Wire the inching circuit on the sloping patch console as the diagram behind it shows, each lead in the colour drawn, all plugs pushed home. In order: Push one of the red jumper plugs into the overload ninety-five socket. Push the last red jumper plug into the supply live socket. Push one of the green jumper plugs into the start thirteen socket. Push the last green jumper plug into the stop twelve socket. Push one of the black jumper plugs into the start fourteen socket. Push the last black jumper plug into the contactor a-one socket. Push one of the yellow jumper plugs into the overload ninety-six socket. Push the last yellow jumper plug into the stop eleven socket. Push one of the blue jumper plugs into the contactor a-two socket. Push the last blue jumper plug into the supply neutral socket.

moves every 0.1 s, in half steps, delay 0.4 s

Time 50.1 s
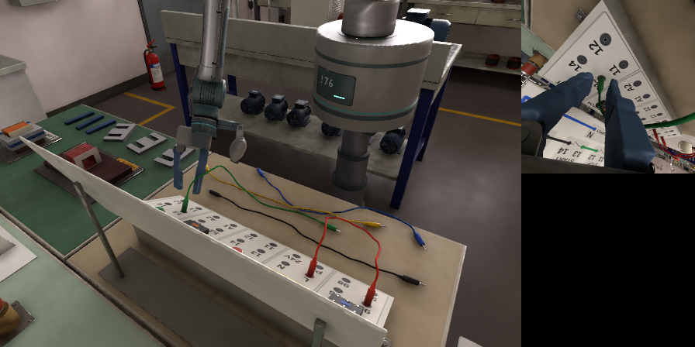C537 R453624400481573434597523498025e492489459

R541486515520532486500
R548486513523528486500
R560486513527516485500
R571488508531504486500
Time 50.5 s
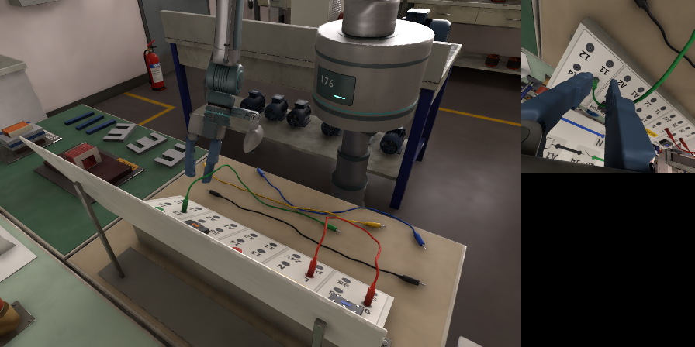C537 R459620405474582450596515476025e499477455

R573492506535494486500
R576496502536488488500
R575498502536488487500
R578500500533494486494
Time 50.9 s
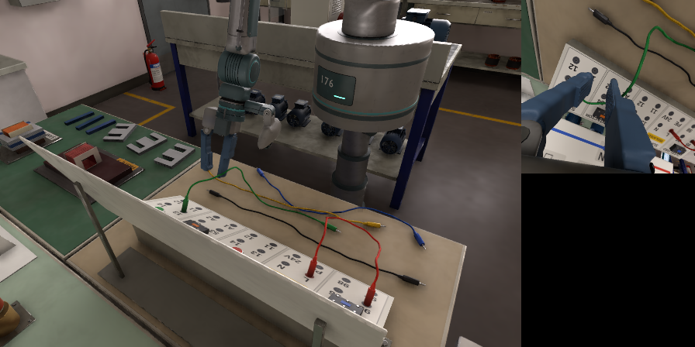C537 R470617407476592469592512463025e508469449

R570502496528508482500
R558504496521522481500
R546504497513530481500
R538502498508534482500
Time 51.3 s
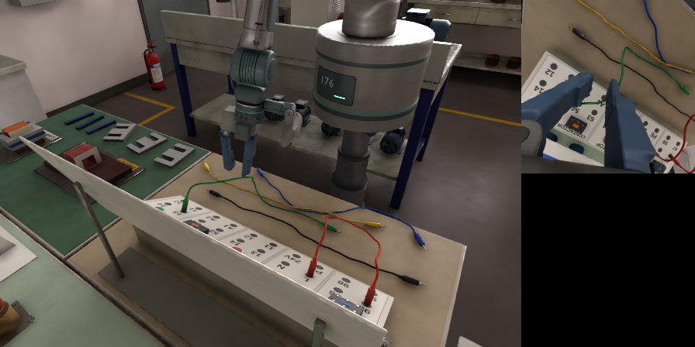C537 R486617407486599493595511472025e518466442

R536502497504534480500
R534502496503534480500
R530502496502534480500
R531502496503534479500
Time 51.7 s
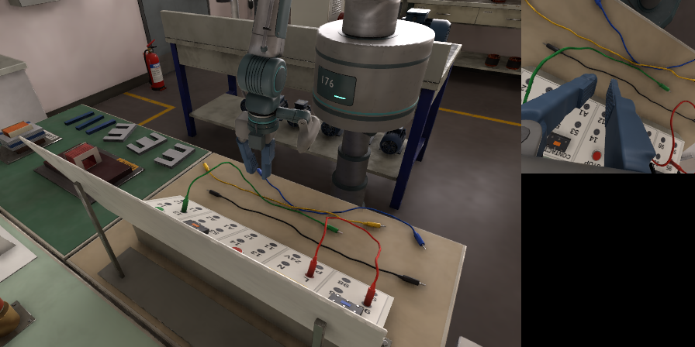C537 R499618406501600508589502455019e523469435

R530504498501534477500
R530504496501532476500
R529502496500532476500
R528502495502532476500
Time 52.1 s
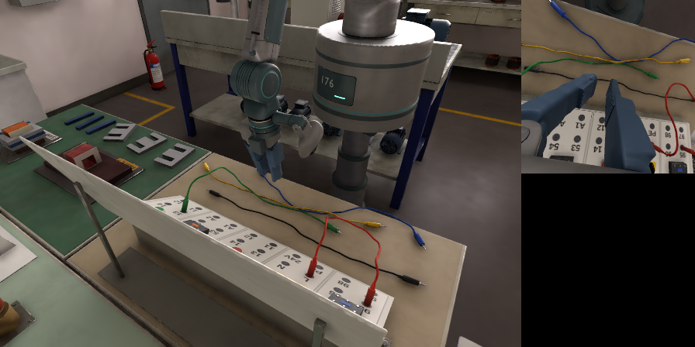C537 R505619405516598509577493436019e522471435

R530502495501530476500
R529504494500530476500
R528504495499530476500
R525504494500530474500
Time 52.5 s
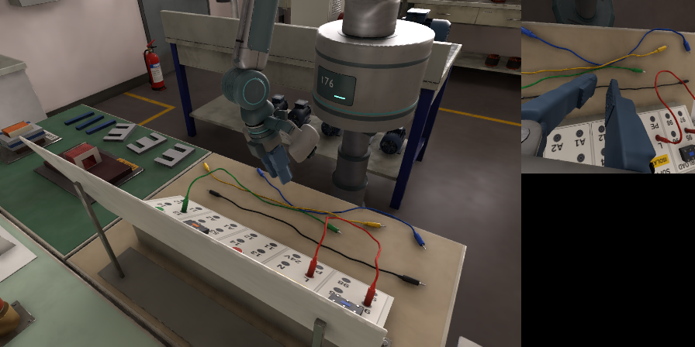C537 R511620403534594504557483420019e518475435

R525506496500530473500
R525506496499530473500
R523506494498530474500
R523504493497530475500
